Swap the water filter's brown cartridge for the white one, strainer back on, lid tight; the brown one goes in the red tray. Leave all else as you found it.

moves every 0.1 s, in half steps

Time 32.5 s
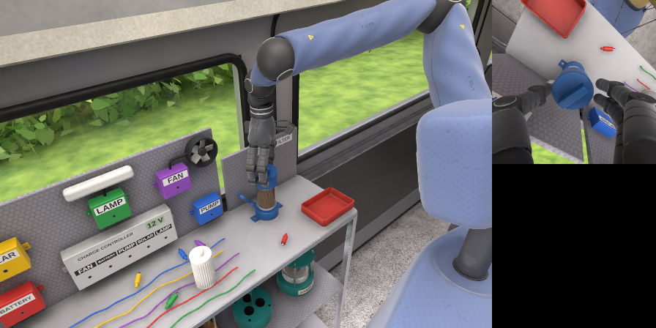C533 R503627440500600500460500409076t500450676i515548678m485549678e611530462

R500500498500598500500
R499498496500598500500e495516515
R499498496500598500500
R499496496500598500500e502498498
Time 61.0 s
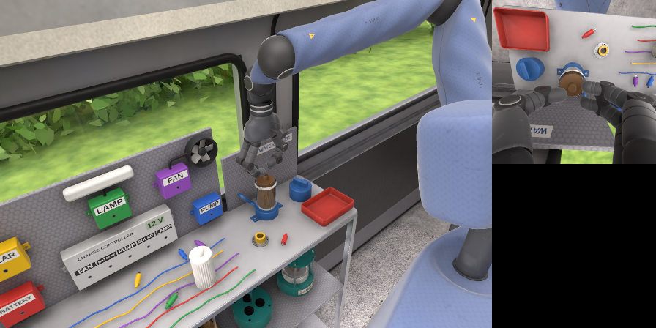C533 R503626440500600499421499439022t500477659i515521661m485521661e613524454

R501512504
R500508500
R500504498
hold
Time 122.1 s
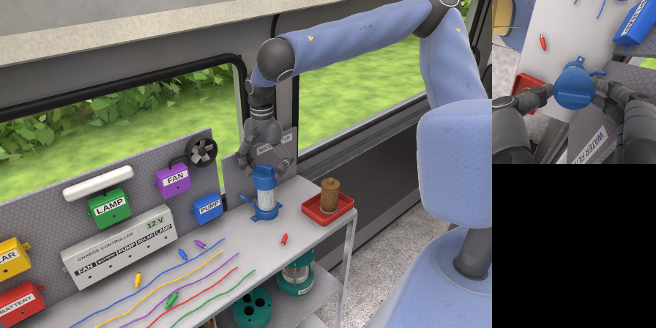C533 R503628441499600500414499551064t500455672i515542674m485542674e611533464

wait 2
Rt500520495i500486498m500486498
Rt500506499i500496500m500496500
Rt500499502i500501502m500501502
Rt500498504i500502504m500502504
Rt500497503i500503503m500503503
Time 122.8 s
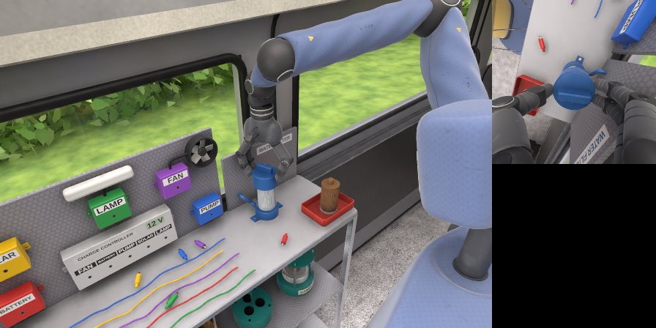C533 R503628441499600500415499552069t500453674i515544676m485544676e611532463

Ri500503502m500503502
Rt500498501
Ri500502501
Ri500502500m500502500
hold
R499498496500490500500
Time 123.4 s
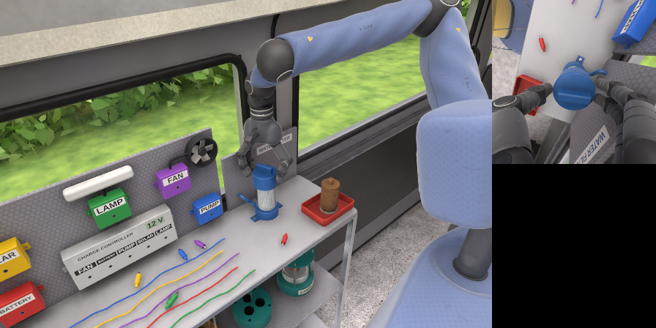C533 R503628441500600500414500552076t500450676i515548678m485548678e611532463

R499498496500456500500e503494493
R500498498500420500500m500501500
R500496498500404500500e505486487
R499498496500402500500
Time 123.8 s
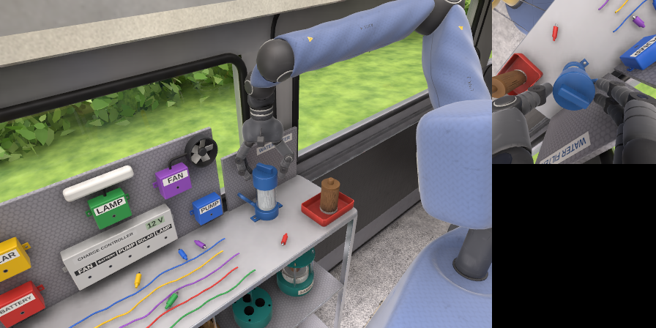C533 R503628441500600500400500506076t500450676i515548678m485549678e612530461

R499498496500400500500e504484483
R500498498500400500500
R500496498500402500500e506484482
R500496498500402500500
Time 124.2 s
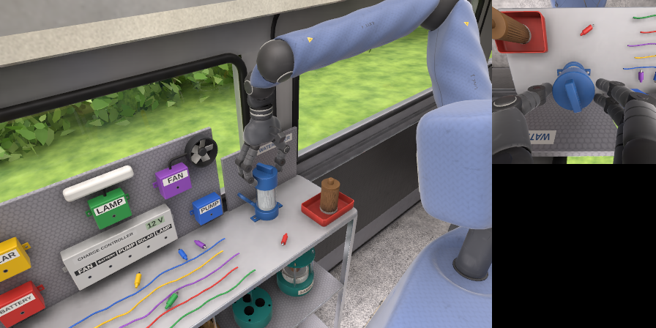C533 R502628441500600500422500438076t500450676i515549678m485549678e612526457

R501498496500400500500e506484482
R501498496500400500500
R500496498500402500500e506484480
R500498498500402500500
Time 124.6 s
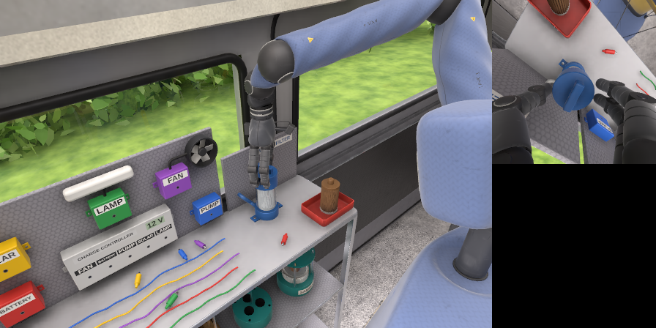C533 R503628441500600500483500401076t500450676i515549678m485549678e613523453

R500498498500402500500e505482478
R499496496500402502500
R499496496500402502500e505482478
R500498498500400500500
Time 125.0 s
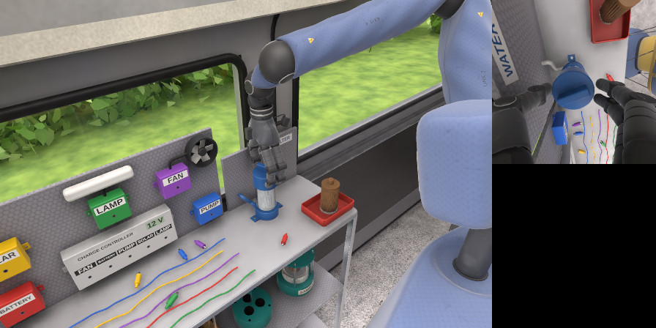C533 R503628440500600500553500415076t500450676i515549678m485549678e614519448

R500498498500400500500e502482475
R500498498500402500500
R500496498500402500500
R499496496500400502500e502484475
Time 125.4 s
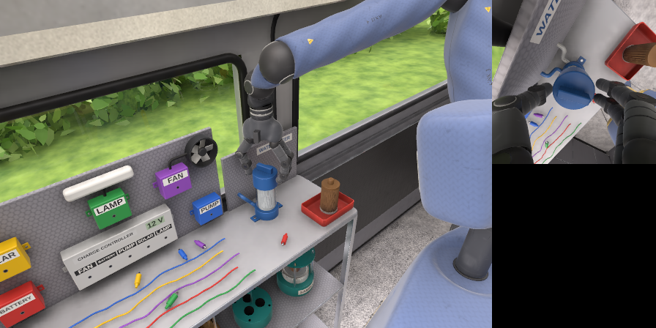C533 R503628441500600500596500472076t500450676i515549678m485549678e614515442

R500498498500402502500
R500496498500402500500e502482471
R500498498500398500500
R499498496500396500500e501482467
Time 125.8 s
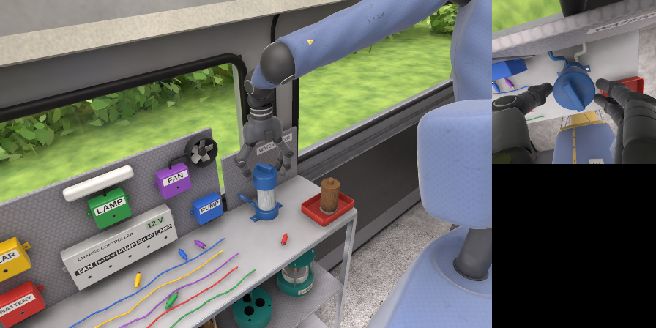C533 R502628441500600500590500544076t500450676i515549678m485549678e614511435

R501498496500396500500
R502496498500398500500e498482466
R500496498500398500500
R500498498500396500500e496482466
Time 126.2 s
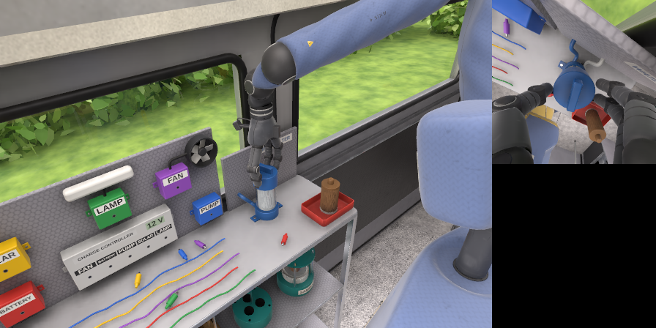C533 R503628441500600500535500594076t500450676i515549678m485549678e613507427

R500498498500396500500
R499498496500398500500
R499496496498428500500e499490476
R502498498500468500500
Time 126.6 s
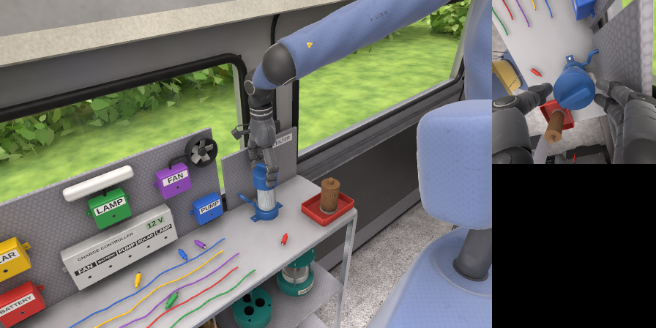C533 R503628441500600500468500595076t500450676i515549678m485549678e612503420

hold
R500498498
Rt500502500i500498500m500498500
Rt500505496i500495496m500495496
hold
